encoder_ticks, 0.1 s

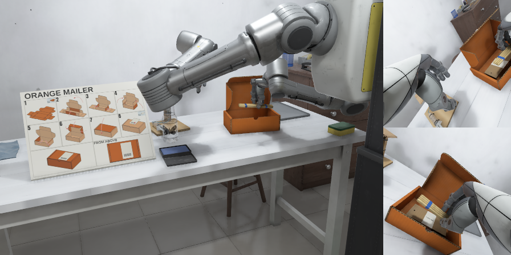R joints 38 7 -67 107 -17 -109 80, 547 59 875, 27 -6 -96, 94 -18 28, 15, tips 16 32 134, 25 64 135, 7 64 135, -11 59 131. L joints 25 62 -23 125 56 -64 21, 604 291 962, 12 -7 -99, -84 52 -14, 59, tips 12 -13 134, 25 -88 135, 7 -88 135, -12 -89 131. Torso joints 718. Base. Camera -700 803 1263, 89 -32 -32, -35 -94 -3
2477,2127,1286,3270,1851,813,2958,15,16,32,134,25,64,135,7,64,135,-11,59,131,2331,2754,1786,3474,2686,1324,2287,59,12,-13,134,25,-88,135,7,-88,135,-12,-89,131,718,0,0,2048

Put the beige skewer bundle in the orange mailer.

2487,2125,1300,3174,1870,893,2984,0,17,49,129,24,55,132,6,58,133,-11,58,130,2331,2753,1785,3474,2685,1324,2288,58,12,-13,134,25,-88,135,6,-88,135,-12,-89,131,719,0,0,2048
